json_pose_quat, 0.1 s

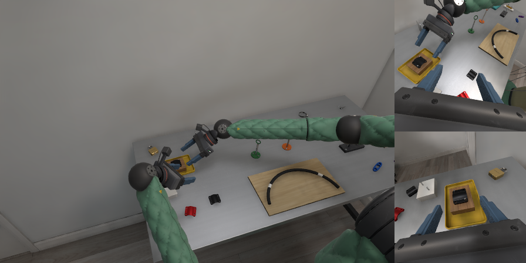R 794 385 68, 3 85 -53, 100 -4 0, 82. L 617 449 187, 30 -71 -63, -92 -39 0, 74. Camera 36 603 973, 68 -24 -69, -36 -93 -2
{"right": {"position": [0.794, 0.385, 0.068], "rotation": [0.336, -0.632, -0.605, -0.348], "gripper": 0.082}, "left": {"position": [0.617, 0.449, 0.187], "rotation": [0.237, 0.755, -0.497, 0.357], "gripper": 0.074}}

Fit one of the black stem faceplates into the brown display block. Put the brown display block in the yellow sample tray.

{"right": {"position": [0.793, 0.353, 0.102], "rotation": [0.337, -0.632, -0.606, -0.347], "gripper": 0.088}, "left": {"position": [0.617, 0.448, 0.188], "rotation": [0.238, 0.755, -0.497, 0.356]}}
